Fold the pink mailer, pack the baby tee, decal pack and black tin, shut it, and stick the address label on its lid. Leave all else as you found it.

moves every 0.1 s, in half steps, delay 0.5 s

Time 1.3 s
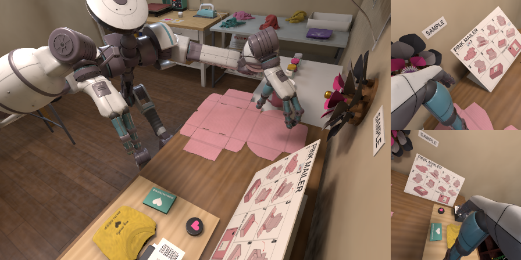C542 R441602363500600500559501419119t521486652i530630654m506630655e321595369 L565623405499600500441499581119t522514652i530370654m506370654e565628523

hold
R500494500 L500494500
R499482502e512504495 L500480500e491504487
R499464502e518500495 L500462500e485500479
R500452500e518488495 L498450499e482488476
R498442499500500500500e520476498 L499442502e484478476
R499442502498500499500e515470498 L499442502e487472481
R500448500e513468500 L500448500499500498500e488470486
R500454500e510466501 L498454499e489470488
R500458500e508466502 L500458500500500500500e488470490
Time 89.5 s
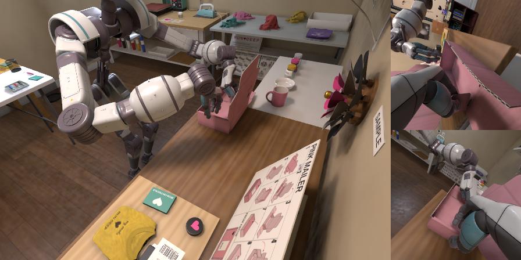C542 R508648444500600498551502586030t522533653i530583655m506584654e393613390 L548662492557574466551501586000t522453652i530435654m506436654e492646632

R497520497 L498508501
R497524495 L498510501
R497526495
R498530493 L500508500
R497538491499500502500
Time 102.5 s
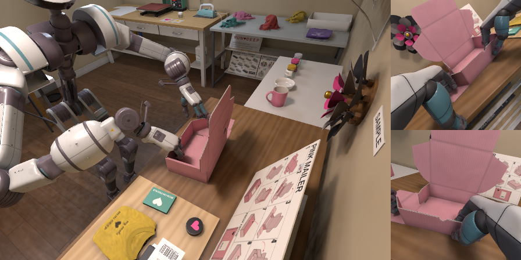C542 R469666402518594529585499448000t521550652i529566654m506569653e338633340 L488666457501599490429508570080t521493653i529392655m506392654e456644592

L463490456497490511500
L454492465498490506500
L451494475498490501500i501499499
L454494486
L464486495500496500500i501501500
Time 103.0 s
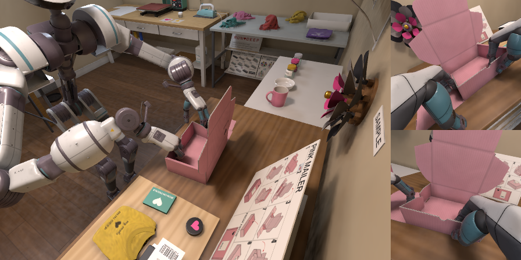C542 R469666401518594529585500448000t521550652i529566654m506569653e338633340 L488664443488597481422503563080t521493653i530392655m505391654e458652577

R499500502 L484462506
R502492501501500502500 L503436511i500502500
R507478498502500507500 L523428520501510496500i500503500e535456508
R511464497505500510500 L541434525501520490500
R514456494504500514500 L562456531501532484500i499501500
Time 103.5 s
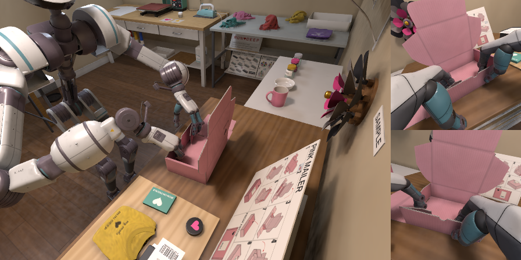C542 R469666401518594529585500448000t521550652i529566654m506569653e338633340 L478662435485596477417500556082t521493653i530390654m506391654e457658567

R517458493506500514500 L578476534500544479500
R519458493506500514500 L587486537499550475500
R519464493505500512500 L589486537499550475500
R512474493502500509500 L587486537497550474500
R506488495501500504500e513486498 L583492535497550476500
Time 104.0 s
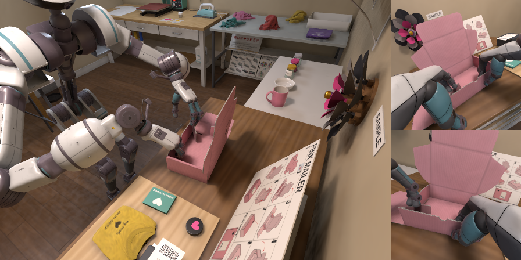C542 R469663401515594530585503448000t521549652i529566654m506569653e341631340 L478649437486597478419502558081t521493653i531391654m506391654e463651568

Re505492497 L570504538493552481500
R500500500 L552516541489552488500
Rt504522491 L537528543485552495500
L531536543483554501500
L527540542482554503500
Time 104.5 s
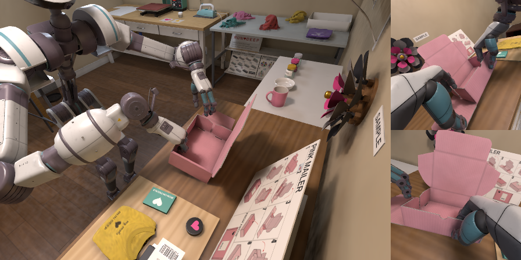C542 R473652400504594535584516448000t521550652i529566654m506569653e350625340 L500643447500598481454516587081t521493653i530392654m506391654e466638583

L526542539482552503500
L521542534487546502500
L517544528489540501500
L508550515495524503500
L502554507499510502500
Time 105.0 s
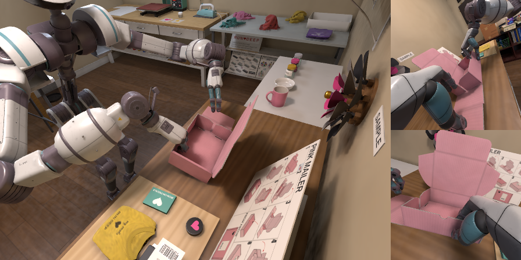C542 R473652400504594535584516448000t521550652i529566654m506569653e350625339 L513646457499596471500529596081t521493653i530392654m506391654e464634591

L498548501
L500534500
L498518499
hold
L500502500
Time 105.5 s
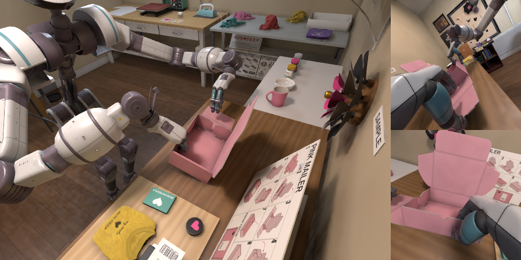C542 R473652400504594535584516448000t521550652i529566654m506569653e350625339 L518657465486591461533541585081t521493653i530392654m506391654e463641584

hold
L501500498
L499500489
L496500478
R498504501499500498500 L494500465
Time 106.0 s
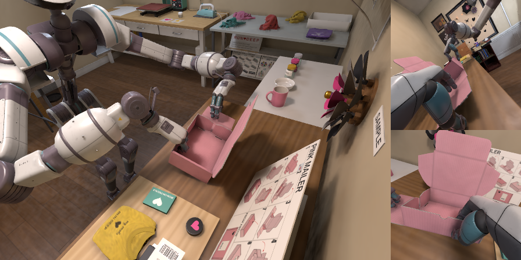C542 R473652400504593535584516448000t521550652i529566654m506569653e350625339 L518664465485591462533541585081t521493653i530392654m506391654e461644583

R493512502497500495500 L492498458
R486530506497500491500 L493500467
R481544509494500486500 L495500482
R478554510492500485500 L498498493
R483550509494500486500 L499494498t501499500i500503500m500502500
R488542507495500488500e465520504 L497480495t501498500i500502500m499500500
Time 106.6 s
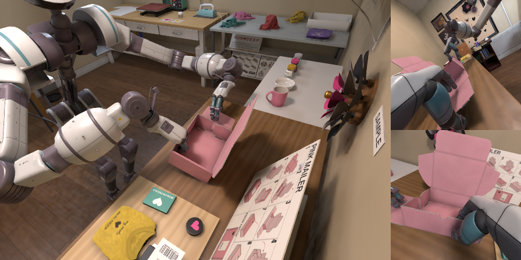C542 R473652400504594535584516448000t521550652i529566654m506569653e350625339 L517664462485591462533540585081t521493653i530392654m506391654e462644580

R491530503497500491500e476512503 L495460490500502500500t501493501i500505501m500502500
R495516503 L491436483t501486500i500508500m500504499
R498508501 L487426475t500485500i500509500m500504500
L485420466t501482499i500510500m500505500
L482426457t500488499i500506500m500503500e526478475
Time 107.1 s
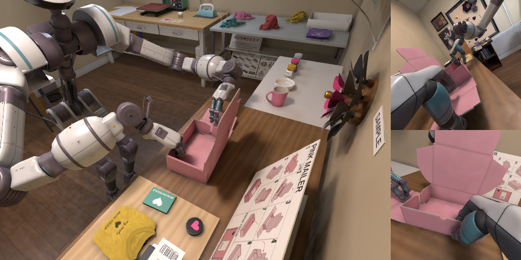C542 R470661401513594531585505448000t521550652i529566654m505569653e341631340 L516664456485592462533540585083t521495653i530392654m506391654e463645577

L478434449t500491499i500505500m500503500e526480468
L474440442t500499500i500499500m500500499e522486461
L470450434t500490498i500510498m500511499e521492452
L469460428t500493499i500508499m500510500e517494449
L466476425t500488498i500511499m500511500e516500446
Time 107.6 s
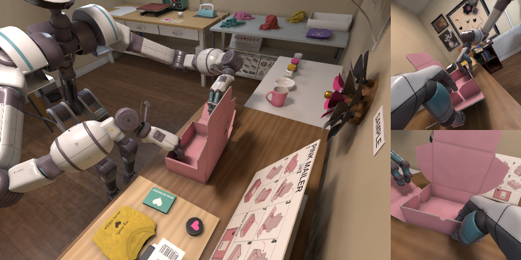C542 R469666402519594529585499448000t521550652i529566654m506569653e338633340 L514651452485592462534540585063t522482653i530402654m506396654e468641574

L467484423501500498500t499507501i500495501m500502501e512500445
L466504425505500497500t499510502e511502443
Rt503522491 L467514428507500496500t499513502e510498445
L470534433514500494500t499508501
L475544438517500493500t500504500
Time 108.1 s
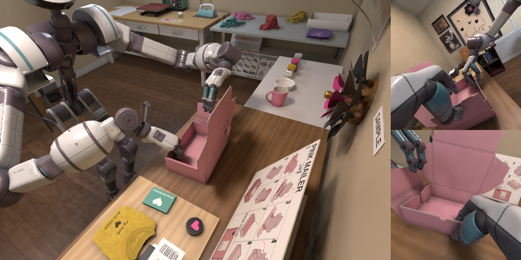C542 R469666402519594529585499448000t521550652i529566654m506569653e338633340 L507635436485592463534540585039t522469652i529414653m506406653e473638563

L478554447517500493500t500501500
L483562459517498493500t500499500
L489552474515498492500t500497500
L497530489512500493500i500501500m500501500
L504478507512500493500t500493499i500504500m500505500
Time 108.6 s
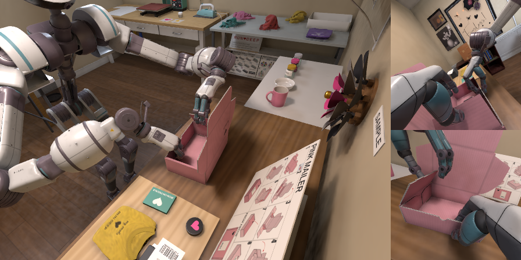C542 R469666402519594529585499448000t521550652i529566654m506569653e338633340 L499636417487594469535533587050t521479654i530409654m506408654e477637549

L512432529512498495500t500490499
L528414559503496497500t500489500i500504500m500505500
L542430588493494502500t500496500i500504500m500505500
L551454614485494508500t500502500i500504500e491492608
L556474627478494510500t500501500i500501500m500499500
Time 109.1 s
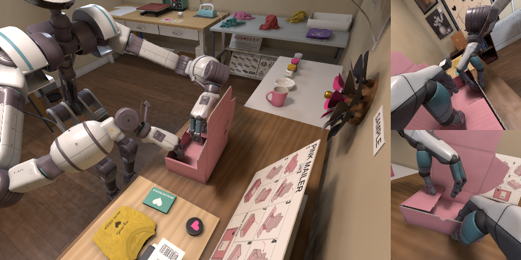C542 R469666402519594529585499448000t521550652i529566654m506569653e338633340 L495648409493598484537518591051t521480654i530409654m506408654e478636540

L554496633471498512500t501494499i500501500m500500499
L552514633467500513500t501485498i500506499m500503499
L547530621464500514500t502479495i500511497m500507498
L539544599464500514500t500502501i500501501m500501501
L524568559462500516500t499504501i500498501m500499501
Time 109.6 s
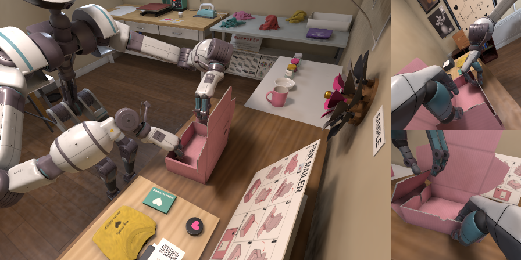C542 R469666402519594529585499448000t521550652i529566654m506569653e337633340 L503632426495598483534518593035t521471653i529415654m506416654e481629552

L511584524464502514500t499511503i500494502
L501580502471502512500e453566496
L501558498479500508500
L501532498
hold
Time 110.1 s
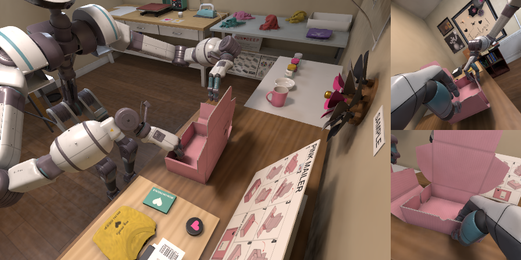C542 R469666402519594529585499448000t521550652i529566654m506569653e337633340 L514635456486588456529547584014t523456650i529423653m506420653e467637580

L500500500500500500500
hold
L499502498
L496502484
L489502466498502501500
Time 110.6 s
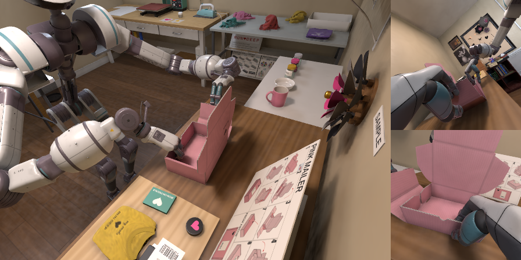C542 R469666402519594529585499448000t521550652i529566654m506569653e337633340 L515650458479574437524567570028t521467653i529418655m506418654e456652581

L481502444
L477504430495502503500
L473504423495504503500
L473504423496504501500e507516450
L473506429496502499500e504512457
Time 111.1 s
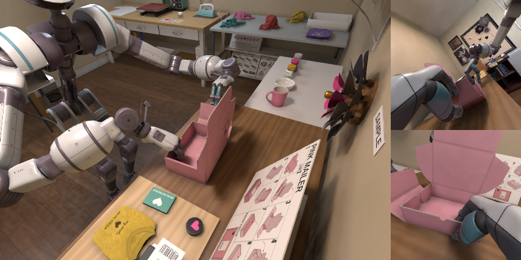C542 R469666402519594529585499448000t521550652i529566654m506569653e337633340 L515650457479574437524567570028t521467653i529418655m506418654e456652580

L477510439e500514465
L482516457498500501500e498514472
L488522471502502501500i501500500
Rt503521492m501492496 L493524483509504497500
L495522488517504493500m500499501
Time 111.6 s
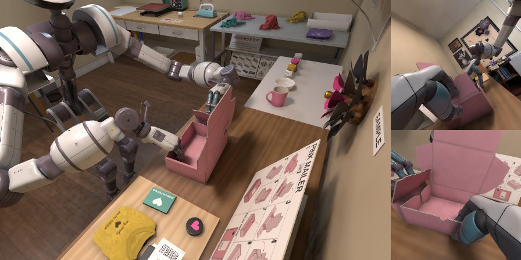C542 R469666402519594529585499448000t521550652i529566654m506569653e338633340 L510650442475572435525570567028t521467653i529418655m506418654e458657568

L495520488526504489500t500499500
L494518486534504485500i499500500
L496516486536504484500
L495518488538502484500
L495522488538500484500t500498500
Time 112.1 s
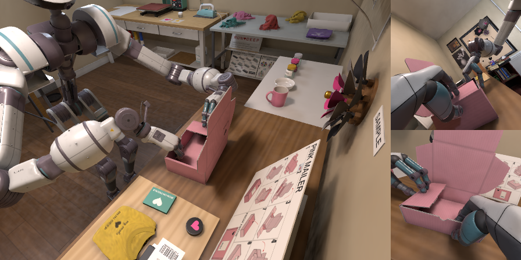C542 R469666402519594529585499448000t521550652i529566654m506569653e338633340 L505654430475573436527569567029t521467653i530418655m506418654e459658562

L497522489538500484500t501497500
L497524489538500484500
L497522491536500484500t501496499m500502500
L497524491536500484500
L498520493532498485500t501493498i500503499m500503499
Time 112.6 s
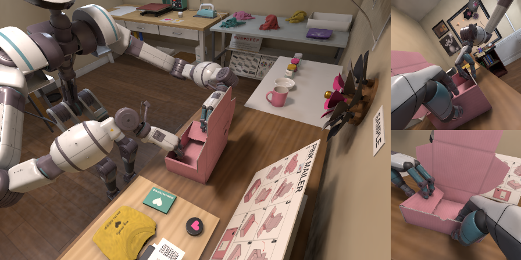C542 R468666402519594529585499448000t521550652i529566654m506569653e338633340 L504658429481588456535548580031t521468653i530418655m506416655e467648560

L501514496519498491500t501484496i500510497m500505498
L502510501507500498500t502475493i500515496m500508497
L503506505495502503500t502473492i500515496m500508497
L503504505486502506500e492508520
L502502507483502509500i500513496m500506498
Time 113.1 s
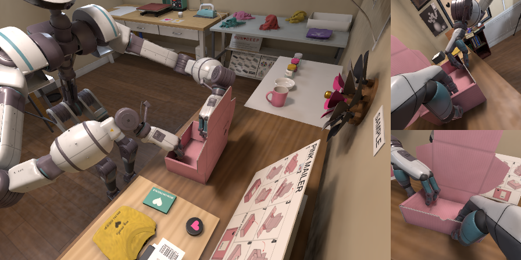C542 R468666402519594529585499448000t521550652i529566654m506569653e338633340 L503663428496599490540511591030t521468653i529417655m506417655e475639553

L504502507483502509500
L504502507481502509500m501506498
L502502507481502507500t502480494i500514495m501507497
L502500507486500506500
L501500504490500505500
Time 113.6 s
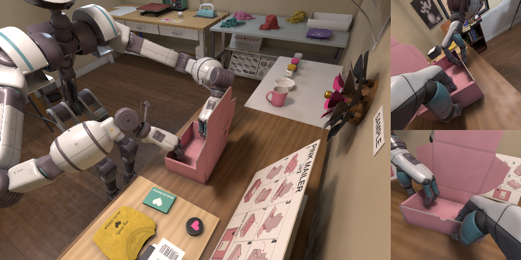C542 R468666402519594529585499448000t521549652i529566654m506569653e337633340 L504665429498600495541506591019t521461652i530423653m506421653e476637553

hold
Li499516495m500508498
hold
hold
L501500498t502482494
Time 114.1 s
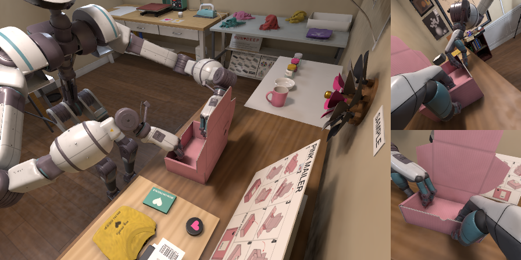C542 R468666402519594529585499448000t521549652i529566654m506569653e337633340 L504665430492598481541521589015t522457651i530422654m506421653e473641558

Lt502481494i500514495m500507498
hold
hold
Lt502481494i500513496m500506498
L499500498498500501500i500512496
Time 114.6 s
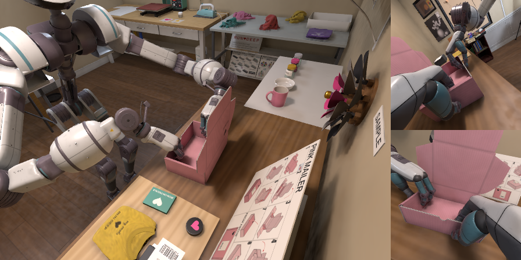C542 R468666402519594529585499448000t521549652i529566654m506569653e337633340 L504665430491597479540523589010t521456651i529426653m506425653e472642558

L499500498495500503500t502481494m500505498
L499502498493502504500i499512495
L499504498491502503500
L499506498493500504500
L499506498493500504500
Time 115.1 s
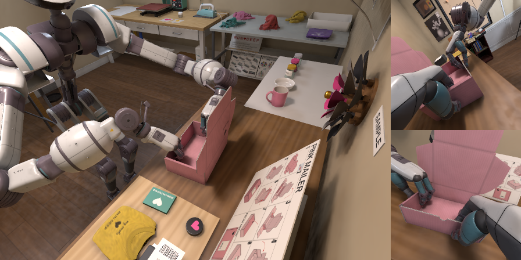C542 R468666402519594529585499448000t521549652i529566654m506569653e337633340 L505665430491597479540523589005t522454651i530429653m506428653e472642558

hold
hold
hold
hold
hold
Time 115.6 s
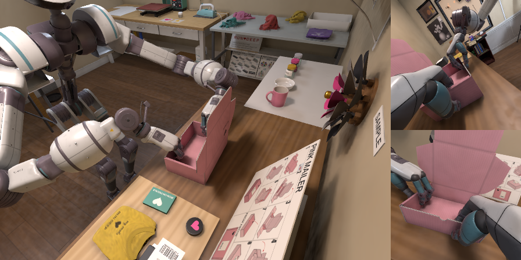C542 R468666402519594529585499448000t521549652i529566654m506569653e337633340 L505665431488596474540528587004t521453651i529429653m506428653e471643559

L497508495504500499500
L496508493512500495500
L495510490522500490500
L495512488529500486500
L495514488534500485500
L495516488534500485500
L495520488534500485500
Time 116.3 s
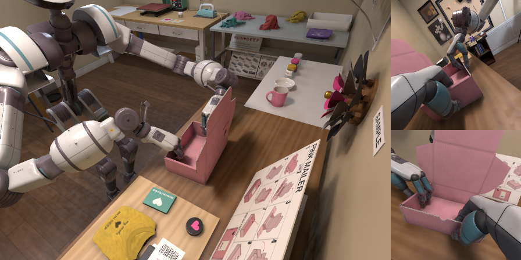C542 R468666402519594529585499448000t521549652i529566654m506569653e337633340 L505665431489596475540527587004t521453651i529429653m506428653e471644559

L497520491534500485500t502486495i500508497m500503499
L498518493526500489500t501495498i500502499m500501500
L499514496514500494500t500499500i500499501m500499501
L500508500502500499500t500499500i500498501m500498501
L502494501495500503500i500498500m500498500
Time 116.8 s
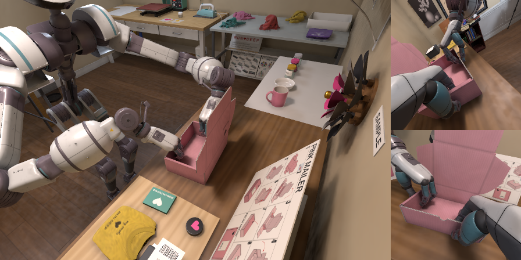C542 R468666402519594529585499448000t521549652i529566654m506569653e337633340 L504665430499600498541502591004t521454652i529430652m506429652e477636552

L501492502t500499499i500498500m500498500
L502492501495500503500t500501499i500496500m500496500
L500486500t500508500i500491501m500492501
L501472502496500501500t501510500i500490501m500492501
L503448503493500502500t501509501i500493501m500494501e510480509
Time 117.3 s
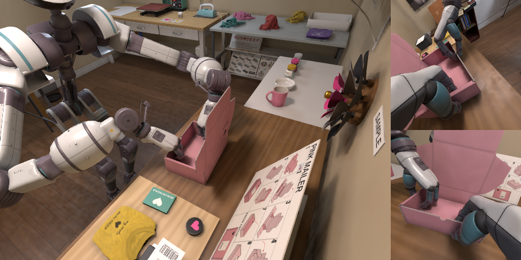C542 R468666401519594529585499448000t521549652i529566654m506569652e337633340 L504667429507598516541483590008t521457653i529430653m506428653e480632545

L505430506490500505500t500504501i500497501m500497501e511474512
L507426512489502507500t500501501
L509440517488502507500
L513466521490502505500
L513486521493502504500
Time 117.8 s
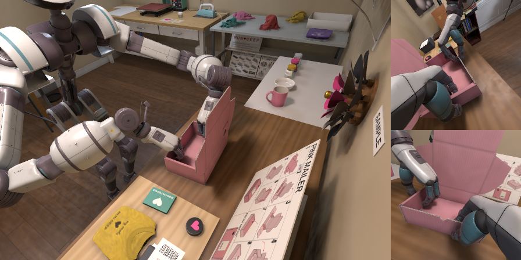C542 R468666402519594529585499448000t521549652i529566654m506569652e337633340 L504662430505599511541488590025t521465652i529419653m506419653e480632547

L509498513
hold
L500502500499500502500
hold
hold
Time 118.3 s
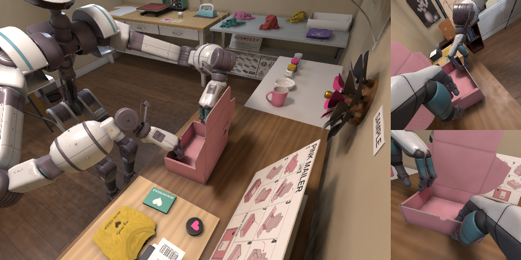C542 R468666402519594529585499448000t521549652i529566654m506569652e337633340 L506647433501600501543498590029t521467653i529417654m506417654e482627551

hold
hold
L502500499
hold
hold
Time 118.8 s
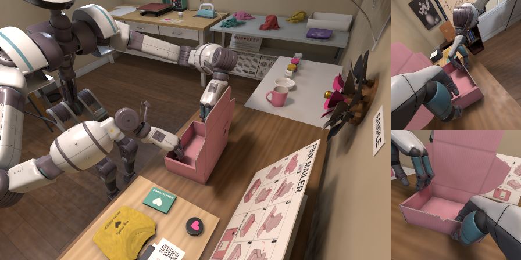C542 R468666402519594529585499448000t521549652i529566654m506569652e337633340 L506647434500600500543500590029t521467653i529417654m506417654e481628553

hold
L502506499500502500500
L503512497
L502518499500502500500
Rt504522492i500482492m500493497 L502522501
L503526503
L505528506m500499501
L506534508m500498502
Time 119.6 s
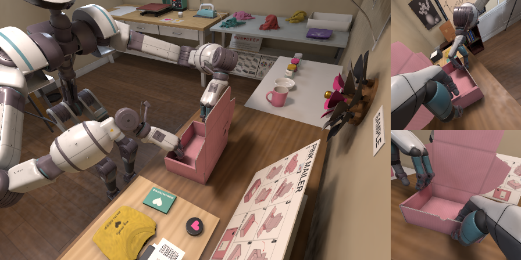C542 R468666402519594529585499448000t521549652i529566654m506569652e337633340 L507647434500600500543500590029t521467653i529417654m506417654e481627553

L507540511i501499500m500497503
L508540509m500496504
L506540508
Li500500501m500496505
L506540508m500495505
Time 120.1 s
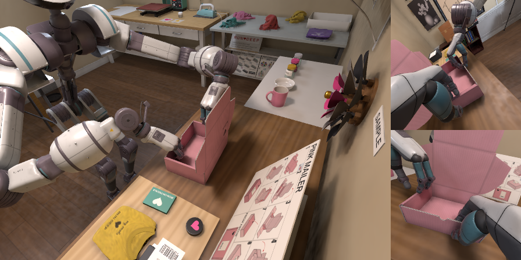C542 R468665402519594529585499448000t521550653i529566654m506569653e338633340 L507651434500600499544501590028t521467653i529417654m506419652e480629553

Lm500495506
Lm500494506
Li500501500m500494507
Lm500493507
L506542508
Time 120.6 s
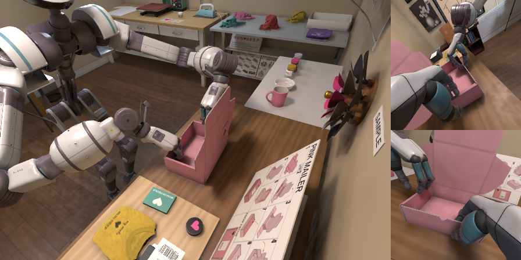C542 R468665402519594529585499448000t521550653i529566654m506569653e338633340 L507651434500600496544503590029t521467653i530417654m506419651e480630554

L506546508m499492507
L508548509m499491507
L507550511
L509552511m499490508
L510554509
L508554509i500502499m499490508
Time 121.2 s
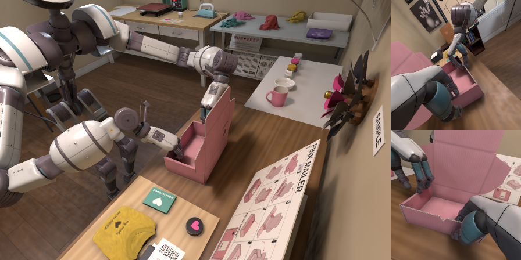C542 R468665402519594529585499448000t521550653i529566654m506569653e338633340 L507651434500600496544504590029t521467653i530416655m506419653e480630554

L508554509512500502500
Lm499489507
Li500501500m500489507
hold
Lm500489507
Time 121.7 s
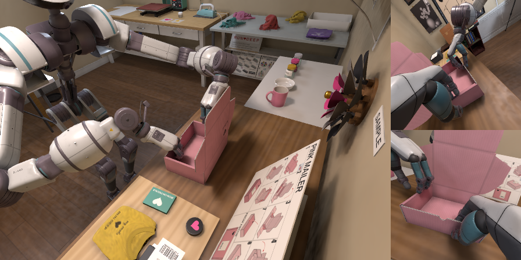C542 R468665402519594529585499448000t521550653i529566654m506569653e338633340 L507651435501600495544504589030t521467653i530416655m506418653e479630555

hold
hold
hold
R505504497 L507548504
Rt502516494i500486494m500495498 L505540504
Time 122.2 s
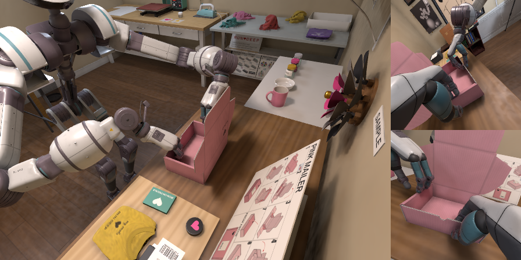C542 R468665402519594529585499448000t521550653i529566654m506569653e338633340 L507651435501600495545505589030t521467653i530417655m506417654e479630555

R506502495t501505498i500495498m500498499 L504528499m499489507
R504500495t500499500i500501500m500501500 L502516499508500502500i500499500
L502514499498500506500
Ri500501500m500501500 L504516501486500511500
Rt500500499i500501500m500501500 L505520506476500516500m499489504
R502496499t500498500i500503500m500503500 L504524507471500519500m499489503
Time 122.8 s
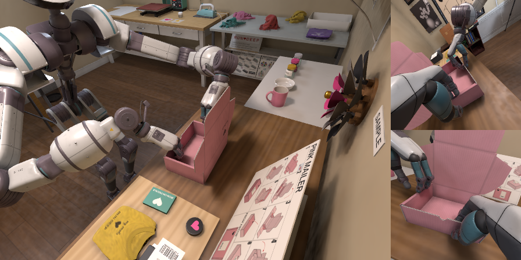C542 R468665402519594529585499448000t521549653i529566654m505569653e338633340 L508650435500600495545504589029t521467653i530418654m506417654e479630555

R499478498t500492500i500510500m500507500 L503514509470500518500m500504497
R495454494t501487500i500511500m500511501 L503512509473500515500m501508496
R493432489t501487500i501512500m500513501 L503510505481500509500m501509495e482522518
R491420483t500488500i501511500m500513501e504456480 L501508502490500505500m500505497
R478426468496500501500t500490500i501511500m500512500e486452477 Lm500505497
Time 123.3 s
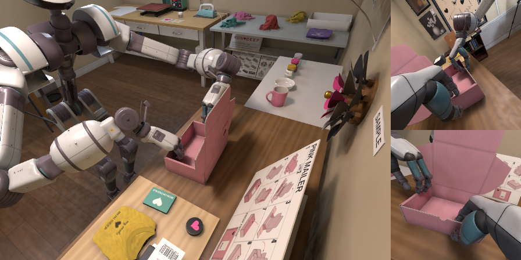C542 R468665402518594529585500448002t521547653i529569655m505571653e338633340 L508652435492598483544518588035t521467653i530417654m505407661e477634557

R462442451491502502500m500507500e462454474 Lm500505497
R442466428487504500500m500502500e430458475
R429484410482506499500e404454473 Li500501500
R422492399480506498500 Lm500504499
R420494399479506500500
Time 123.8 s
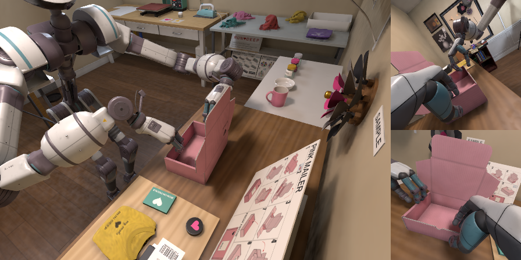C542 R467650399519594529585499448034t521531653i530585654m505587654e338627337 L508653435483593466541537583031t521467653i530417654m506414656e472641562

R419494401479506500500
R422494399479506500500
R422494399479506500500e387438501 Li500499501m500503500
R422494399477506499500e387436508
R424500406480506498500e395438515 Lm501503500
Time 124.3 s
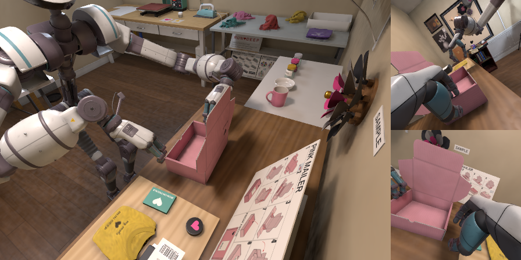C542 R451643377521597514583490445044t521526653i530590654m505591654e320615331 L508653435483593466541538583030t521467653i530418654m506417654e472641562

R432514415482506499500e407448518 Li500499500
R446538429487504500500e432462517
R462560447492504500500e454476513
R475562465494502500500
R484546476
